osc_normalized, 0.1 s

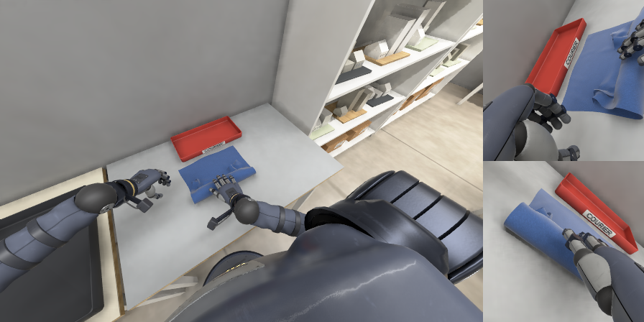R 372 -107 19, 13 0 -99, 99 1 13, 29, tips 56 104 74, 27 143 97, 4 153 102, -18 144 99, -40 123 85. L 485 90 113, 7 -7 -99, -71 70 -10, 30, tips 15 -24 124, 21 -70 126, 4 -69 125, -12 -70 122, -28 -72 109. Base. Head -29 54. Camera 114 -35 652, 52 -28 -81, -48 -88 0

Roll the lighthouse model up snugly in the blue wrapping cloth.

[0.077, 0.001, -0.031, 0.000, 0.000, 0.000, 0.39, 0.000, 0.000, 0.000, 0.000, 0.000, 0.000, 0.000, 0.000, 0.000, 0.000, 0.006, -0.006, 0.000, 0.000, 0.000, 0.000, 0.000, 0.000, 0.000, 0.000, 0.000, 0.37, 0.000, 0.000, 0.000, 0.000, 0.000, 0.000, 0.000, 0.000, 0.000, 0.000, 0.000, 0.000, 0.000, 0.000, 0.000, 0.000, 0.000, 0.000, 0.000, 0.000]
